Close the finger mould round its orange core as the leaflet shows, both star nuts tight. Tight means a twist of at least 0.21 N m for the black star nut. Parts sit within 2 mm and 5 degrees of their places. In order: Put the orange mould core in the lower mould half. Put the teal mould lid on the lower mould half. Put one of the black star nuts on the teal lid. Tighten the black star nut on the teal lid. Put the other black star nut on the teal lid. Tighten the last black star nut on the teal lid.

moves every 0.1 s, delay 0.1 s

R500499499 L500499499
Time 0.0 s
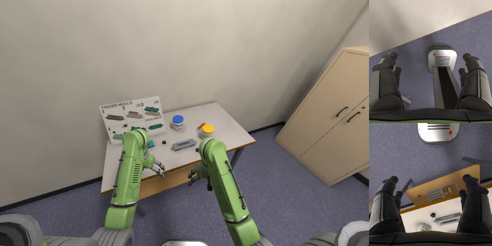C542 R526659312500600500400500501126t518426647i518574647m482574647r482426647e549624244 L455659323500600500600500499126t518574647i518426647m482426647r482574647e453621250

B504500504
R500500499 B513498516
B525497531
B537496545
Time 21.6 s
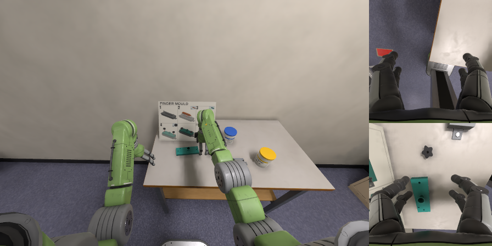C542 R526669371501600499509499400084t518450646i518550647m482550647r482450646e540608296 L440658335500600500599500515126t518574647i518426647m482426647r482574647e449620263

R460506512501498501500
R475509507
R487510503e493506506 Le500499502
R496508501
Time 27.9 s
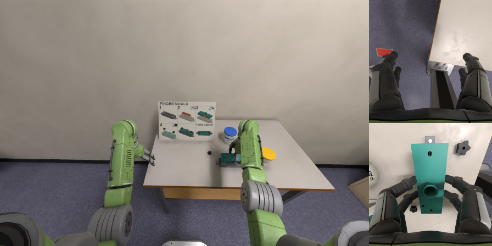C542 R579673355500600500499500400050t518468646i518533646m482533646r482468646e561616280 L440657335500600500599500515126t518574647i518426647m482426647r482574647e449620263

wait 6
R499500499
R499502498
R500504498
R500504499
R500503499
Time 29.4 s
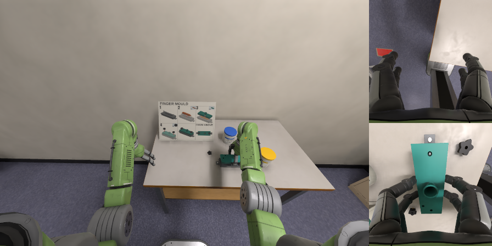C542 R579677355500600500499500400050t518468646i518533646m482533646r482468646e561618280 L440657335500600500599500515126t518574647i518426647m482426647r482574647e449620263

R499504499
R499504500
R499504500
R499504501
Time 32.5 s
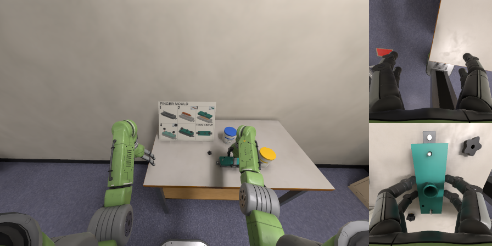C542 R579682355500600500499500400054t518465646i518535647m482535647r482465647e561621279 L440657335500600500599500515126t518574647i518426647m482426647r482574647e449620263

R500500499t500496500i500504500m500504500r500496500
Rt500489500i500509500m500509500r500489500
Rt500488500i500510500m500510500r500488500
Rr500491500
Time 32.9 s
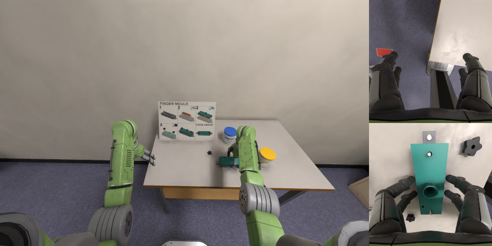C542 R579683354500600500499500400067t518458646i518541647m482541647r482459647e561621279 L440657335500600500599500515126t518574647i518426647m482426647r482574647e449620263

Rt500497500r500496500
hold
Rt500504500i500498500m500497500r500503500
R500497499t500509500i500492500m500491500r500508500
R500493499t500512500i500489500m500488500r500512500
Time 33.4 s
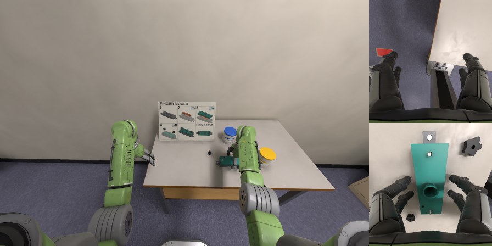C542 R579683354500600500499500400075t518455646i518546647m482545647r482454647e561621279 L440657335500600500599500515126t518574647i518426647m482426647r482574647e449620263

R499483499t500512500i500488500m500488500r500512500
R496474501500502500500t500503500i500497500m500498500r500503500
R485465507500507500500t500507499i500490498m500490498r500510498
R473462514500512500500t500502500i500497500m500497500r500502500
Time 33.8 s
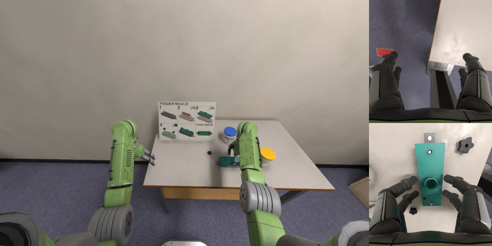C542 R578674355500600500496500400053t518466647i518535647m482535647r482465647e561618280 L440657335500600500599500515126t518574647i518426647m482426647r482574647e449620263

R461472521500515500500t500503499i500495499m500495499r500505499
R453486525500516500500t500512497i500483496m500484496r500517496
R450498527500517500500t500502500i500496500m500496500r500504500
R452506526500516501500t500509499i500487498m500487498r500512498
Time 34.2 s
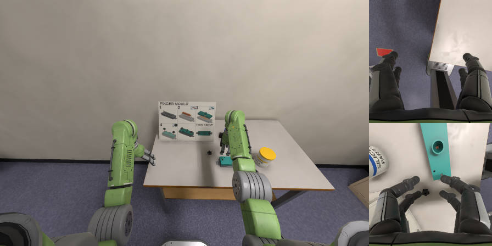C542 R560665365501600500474500403033t518475645i518524645m482523644r482476644e556613287 L440657335500600500599500515126t518574647i518426647m482426647r482574647e449620263

R462515520501514501500t500494502i500508502m500508502r500492502
R474521513501512501500
R487521505501508500500m500510502
R497516501501504500500r500496501
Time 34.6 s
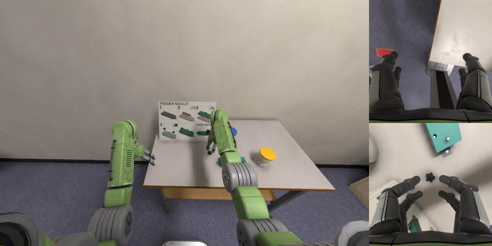C542 R546672373500600499456499410040t518471646i518527646m482527646r482473646e549614295 L440657335500600500599500515126t518574647i518426647m482426647r482574647e450620262

R500510499
R501505499
hold
hold
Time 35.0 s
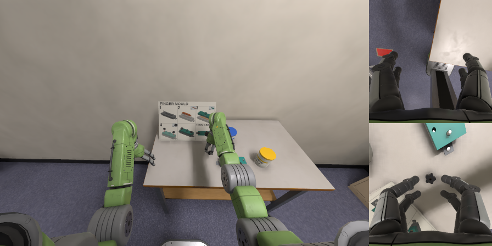C542 R545676373500600499454500411043t518470646i518529646m482530647r482470647e548616296 L440657335500600500599500515126t518574647i518426647m482426647r482574647e449620262

hold
R501505499t500505500i500496500m500495500r500505500
R501511498
R501517498i500496500m500495500r500505500e500504500
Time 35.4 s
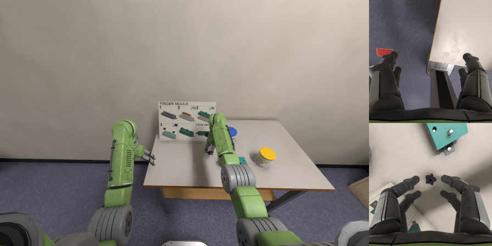C542 R545678373500600499454500411040t518472646i518528646m482528647r482472647e549617296 L440657335500600500599500515126t518574647i518426647m482426647r482574647e449620262

R501520499t500505500i500496500m500495500r500505500e500504501
R500518499i500496500m500495500r500505500
R500514498t500505500i500496500m500495500r500505500
R500508499t500505500i500496500m500495500r500505500
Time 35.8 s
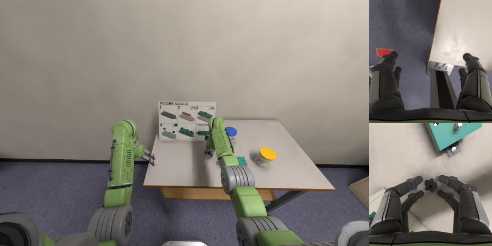C542 R546685373500600499454500411029t518478646i518523646m482522647r482478647e549619296 L440657335500600500599500515126t518574647i518426647m482426647r482574647e449620262

R500505499i500496500m500495500r500505500
Rt500505500i500496500m500495500r500505500
Rt500504500i500496500m500495500r500505500
Rt500504500i500496500m500495500r500505500
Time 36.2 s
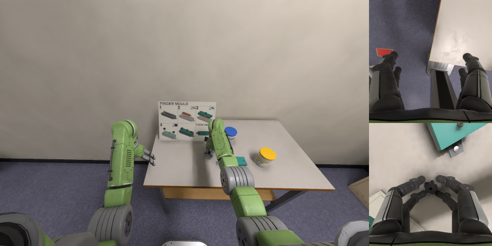C542 R545687373500600500454500411019t518484646i518519646m482516647r482483647e549620296 L440657335500600500599500515126t518574647i518426647m482426647r482574647e449620262

Rt500504500i500496500m500495500r500505500
Rt500504500i500496500m500495500r500505500
Rt500504500i500496500m500495500r500505500
Rt500505500i500496500m500499500r500505500
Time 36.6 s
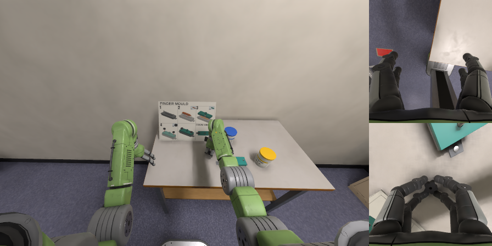C542 R545687373500600500454500411010t518488647i518514646m482511647r482489647e549620296 L440657335500600500599500515126t518574647i518426647m482426647r482574647e449620262

Rt500505500i500496500r500505500
Rt500505500i500496500r500505500
Rt500504500i500498501r500501500
Rt500502498i500496498m500493497r500506497
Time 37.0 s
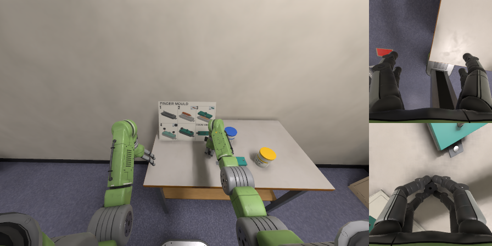C542 R545687373500600500454500411001t518494647i518511647m482512647r482493647e549620296 L440657335500600500599500515126t518574647i518426647m482426647r482574647e449620262

Rt500505497i500491496m500487495r500511495
Rt500507495i500486493m500483492r500515492
Ri500488494m500485493
R501497499t500505498i500492496m500490496r500512494
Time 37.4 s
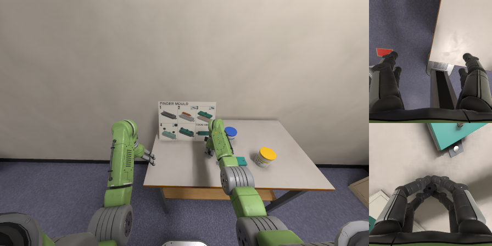C542 R545688373500600500454500411000t518496645i518508645m482508646r482494646e549620296 L440657335500600500599500515126t518574647i518426647m482426647r482574647e449620262

R501495499t500504498i500493497m500491496r500511495
R500488498
R500480498500498500500m500490496
R501472497500486500500
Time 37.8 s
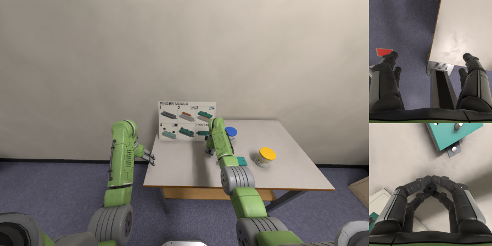C542 R546684373500600500454500411000t519496645i518508645m482508646r482494646e549619295 L440657335500600500599500515126t518574647i518426647m482426647r482574647e449620262

R503466495500471500500
R506466491500460500500t500506497i500491496m500487494r500513493
R509470487500455500500i500489495m500486493r500515492
R512478482499454500500t499507497m500485493r500516492
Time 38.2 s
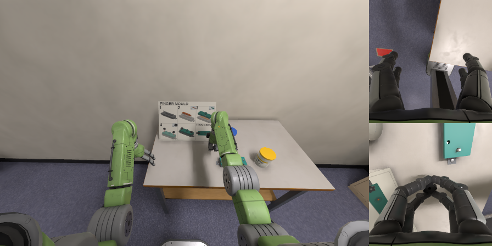C542 R547671370500600501498501400000t519496645i518508645m482508646r482495646e549614293 L440657335500600500599500515126t518574647i518426647m482426647r482574647e449620262

R515483479499454500500t499507497i500488494r500515492
R517490476499454500500m500485493
R518495474499454499500
R518500473499454499500
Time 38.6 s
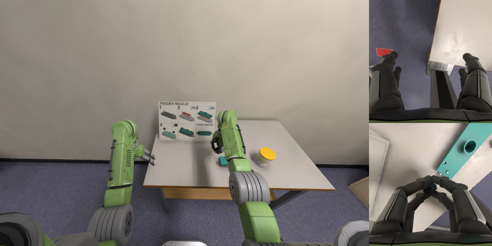C542 R554664362500600501561501421000t519497645i518507645m482508646r482495646e552611286 L440657335500600500599500515126t518574647i518426647m482426647r482574647e449620263

R517503473499454500500e506505479
R517507475499454500500
R515511477499455500500
R510514484499465500500
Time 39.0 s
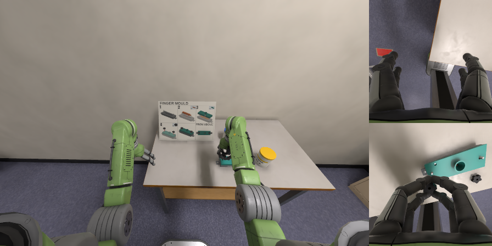C542 R561666351500600501598500478000t519497645i518507645m482508646r482495646e554611275 L440657335500600500599500515126t518574647i518426647m482426647r482574647e449619263

R505515492500477500500
R502511497500488500500
R501506499500495500500t500505497i500491496m500487494r500513494
R500502499t500504498i500493497m500490496r500510495
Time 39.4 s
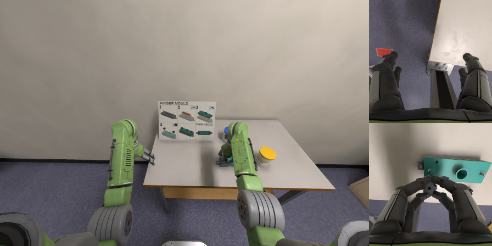C542 R563671348500600500600500508000t519497645i518507645m482508646r482495646e555612271 L440657335500600500599500515126t518574647i518426647m482426647r482574647e449619263

hold
hold
hold
hold
hold
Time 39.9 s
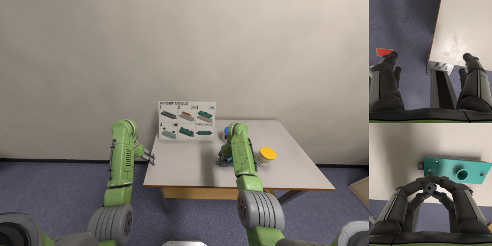C542 R563672348500600500600500509000t519496645i518507645m482508646r482494646e555613271 L440657335500600500599500515126t518574647i518426647m482426647r482574647e449619263

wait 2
R499501505
R499502512e501506515 Le500499501
R499502515
R499503513
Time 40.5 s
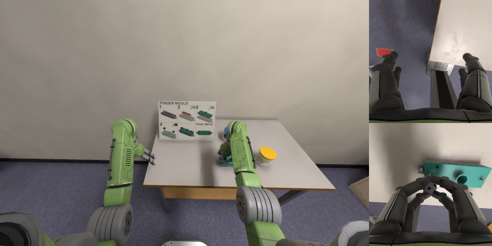C542 R563671352500600500600500509000t519496645i518507645m482508646r482494646e555613274 L440656335500600500599500515126t518574647i518426647m482426647r482574647e449618263

R500502508
R500502503
R500502500
R500502499
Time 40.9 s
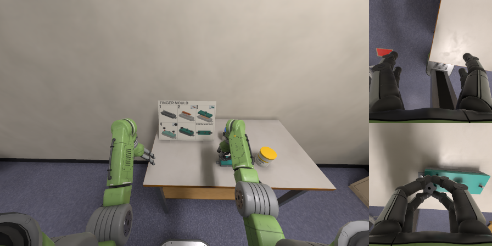C542 R563673355500600500600500509000t519496645i518507645m482508646r482494646e555613278 L440656335500600500599500515126t518574647i518426647m482426647r482574647e449618262

R500502499
R500503499
R500504499
R500505499t499504498i500492497m500489495r500512495
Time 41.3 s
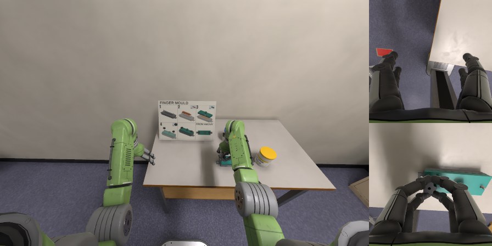C542 R563674355500600500600500509000t519496645i518507645m482508646r482494646e555614278 L440656335500600500599500515126t518574647i518426647m482426647r482574647e449618263

R500505499t499505497i500490496m500487494r500513494
Rt499506497i500490495r500514493
Ri500489495m500486494r500515493
Rt499507497i500488494m500485493r500515492
R500500499500501500500t499509496i500486493m500483492r500518491
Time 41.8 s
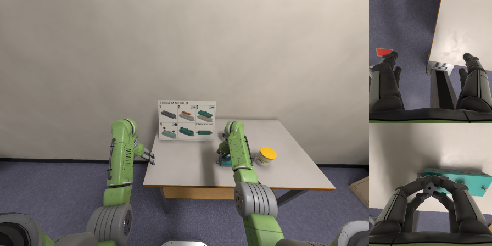C542 R563675355500600500600500509000t519497645i518507645m482508646r482495646e555614278 L440656335500600500599500515126t518574647i518426647m482426647r482574647e449618263

R500500499500507500500t499509495i500484492m500481490r500519490
R500500499500516500500t499510495
R500500499500526500500r500519490
R500500498501535500500i500485492
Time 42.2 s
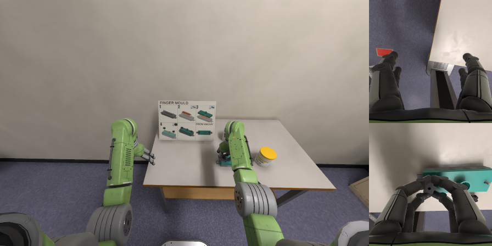C542 R563675355500600500600500492000t519497644i518506644m482508646r482495645e555615278 L440656335500600500599500515126t518574647i518426647m482426647r482574647e449618263

R499500498501545500500
R499500498500552500500
R499500499500556500500
R499500499500557500500
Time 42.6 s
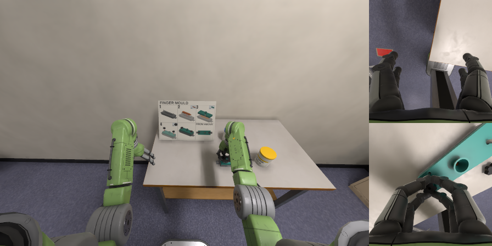C542 R563675355500600500572500430000t519497645i518507645m482508645r482496645e555618278 L440656335500600500599500515126t518574647i518426647m482426647r482574647e449618263

R499500499500556500500
R499500499500556500500
R498500499500557500500
R498500499500557500500
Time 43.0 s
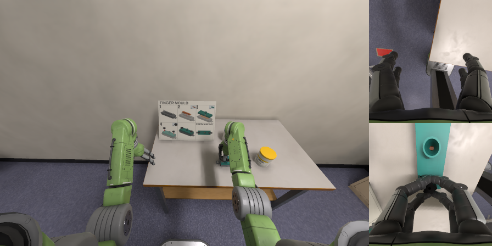C542 R562675354500600500495500400000t519497645i518507645m482508645r482496645e555623278 L440656335500600500599500515126t518574647i518426647m482426647r482574647e449618263

R499500500500557500500
R499500500500557500500
R499500500500556500500
R499500500500556500500e500503503
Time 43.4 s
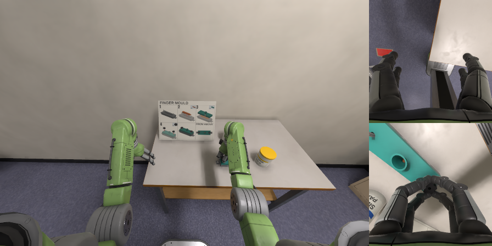C542 R562675355500600500422500438000t519497645i518507645m482508645r482496645e555627279 L440656335500600500599500515126t518574647i518426647m482426647r482574647e449618263

R499500500500556500500
R499501501500557501500
R500500501500557501500
R500500501500557500500
